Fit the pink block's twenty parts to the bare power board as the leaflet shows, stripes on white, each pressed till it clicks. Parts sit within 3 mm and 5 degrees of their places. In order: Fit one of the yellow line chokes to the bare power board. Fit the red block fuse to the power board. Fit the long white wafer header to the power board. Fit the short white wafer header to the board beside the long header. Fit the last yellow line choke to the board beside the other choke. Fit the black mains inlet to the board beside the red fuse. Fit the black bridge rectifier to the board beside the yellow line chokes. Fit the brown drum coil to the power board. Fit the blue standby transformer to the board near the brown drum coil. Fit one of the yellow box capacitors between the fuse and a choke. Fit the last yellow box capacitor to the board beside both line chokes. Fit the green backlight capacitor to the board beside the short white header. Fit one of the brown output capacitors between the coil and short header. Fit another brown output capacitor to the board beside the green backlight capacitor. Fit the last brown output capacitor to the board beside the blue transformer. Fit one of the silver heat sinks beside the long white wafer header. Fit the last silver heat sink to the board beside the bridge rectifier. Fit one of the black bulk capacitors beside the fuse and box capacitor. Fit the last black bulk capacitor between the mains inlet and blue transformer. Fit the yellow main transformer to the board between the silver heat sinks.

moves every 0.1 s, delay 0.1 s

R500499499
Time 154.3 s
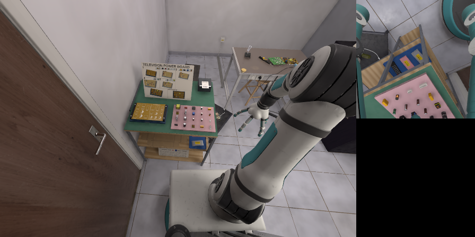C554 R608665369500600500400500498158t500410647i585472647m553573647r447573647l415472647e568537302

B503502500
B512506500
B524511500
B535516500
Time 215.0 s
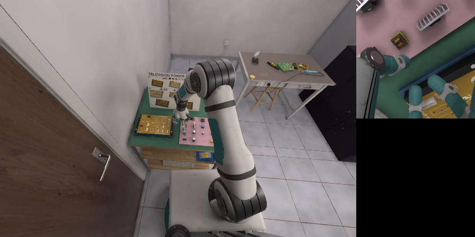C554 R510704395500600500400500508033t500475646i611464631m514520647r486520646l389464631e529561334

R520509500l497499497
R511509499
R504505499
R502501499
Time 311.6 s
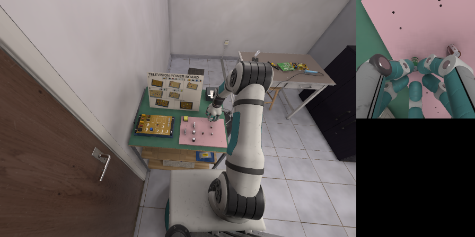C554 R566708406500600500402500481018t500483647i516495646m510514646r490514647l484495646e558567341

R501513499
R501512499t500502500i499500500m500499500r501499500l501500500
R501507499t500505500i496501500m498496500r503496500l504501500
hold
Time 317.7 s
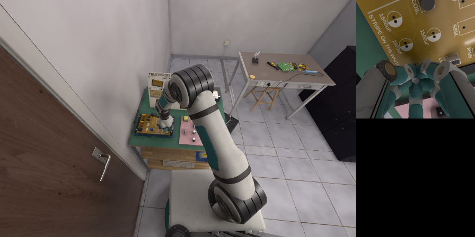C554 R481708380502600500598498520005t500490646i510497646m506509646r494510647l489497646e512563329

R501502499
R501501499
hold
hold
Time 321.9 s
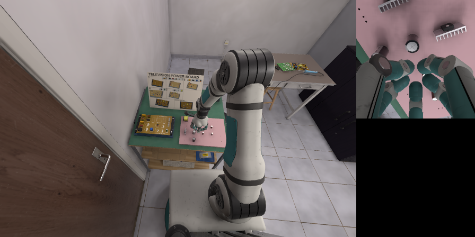C554 R542700377500600500598500519018t500484646i516495647m510514646r490514646l484495646e546549326

R548504496
R545510496501501500500
R531515497
R516517498500500500500
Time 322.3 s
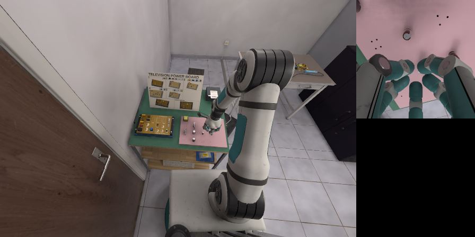C554 R561703376499600500598500518018t500484646i516495647m510514646r490514646l484495646e556551328

R506512499
R502505500
hold
R500499499
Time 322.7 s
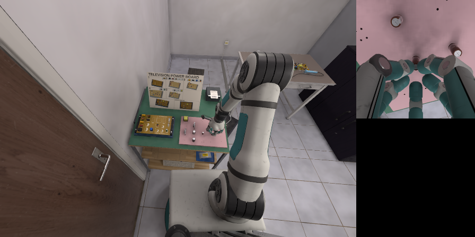C554 R564707376500600500598500519018t500484646i516495647m510514646r490514646l484495646e558554331

hold
hold
R500506499
R499512500500499499500
R499514500
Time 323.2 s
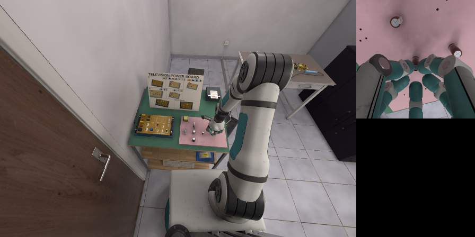C554 R564709376500600500598500519018t500484646i516495647m510514646r490514646l484495646e557556333

R499512499t500501500i498500500m499499500r500499500l501500500
R500507498t500504500i495501500m498496500r502497500l504501500
Ri495502500
Rt500504500i495502500m497496500r502496500l504501500
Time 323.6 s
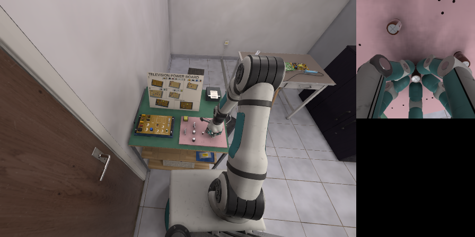C554 R563714376501600500598499519014t500486646i514495647m509512647r491513646l486496647e557558335

Rt500504500i495502499m497496500r503496500l505501500
Rt500503500i499500499m500500499l501500500
Rt500506496i490503494m494492494r505493495l509503494
Rt500517488i474508481m485479481r514480482l524508481
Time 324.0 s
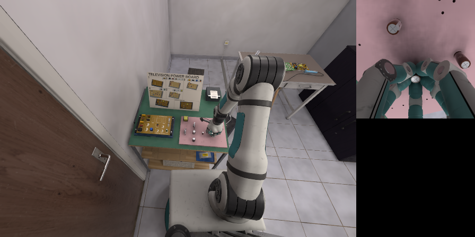C554 R563714376501600500598499519010t500488647i512496647m508511647r492511647l488496647e557558335

Rt500526480i463512467m478469468r521471468l535512468
Rt500528478i462512463m477468465r522469465l537512465
hold
R501494499t500527479r522470467
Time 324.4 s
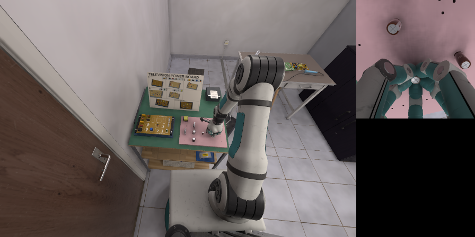C554 R563714376501600500598499519006t500490645i510497646m507509645r493509645l490497645e557558335

R501487500i463512464l536512466
R501477499
R498469499500499500500
R486467502500494500500
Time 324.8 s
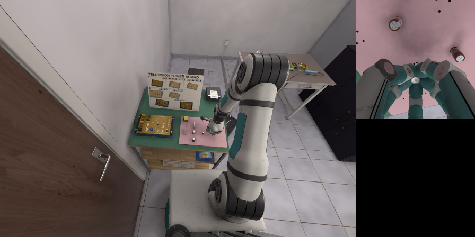C554 R563707376501600500598499520006t500490645i510497646m506509645r493509645l490497645e557552329

R471471504500488500500
R460482506500482500500
R453492507500477500500
R451497508499475500500
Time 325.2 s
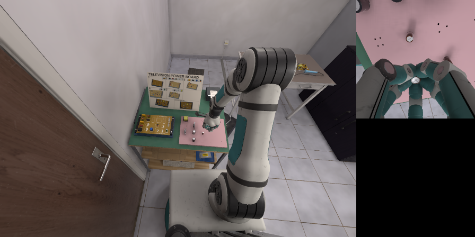C554 R550696378501600501592499540005t500490645i510497646m506509645r493509645l490497645e547547324

R451499508499475501500
R451499507500475501500
R452499507501475501500
R452499507500475501500
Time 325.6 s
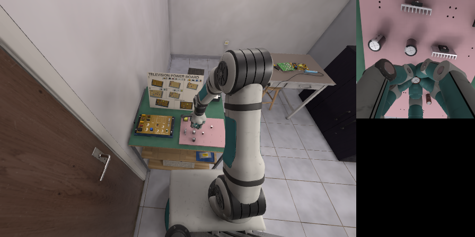C554 R528696382501600500570499572005t500490645i510497646m506509645r493509645l490497645e537549325

R452500507500475500500
R451499508500475500500
R451499507500475501500
R452499507501475501500
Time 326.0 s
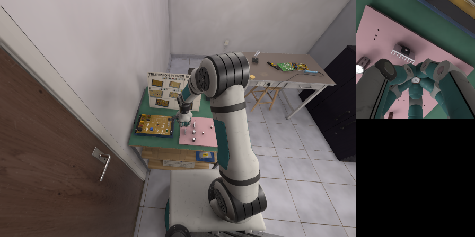C554 R506696385501600500538499593005t500490645i510497646m506509645r493509645l490497645e526553327

R452499507501475501500
R451500508500475501500
R453502507500475500500
R460507506500479500500
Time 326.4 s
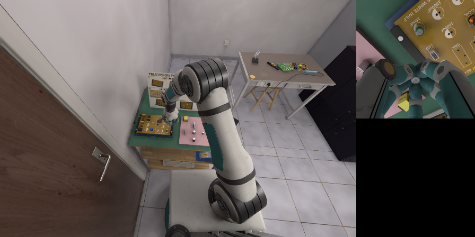C554 R484697389501600501500499600005t500490645i510497646m506509645r493509645l490497645e515559328

R469513505500485501500
R483517502500492501500
R495517500
R501513499501500501500
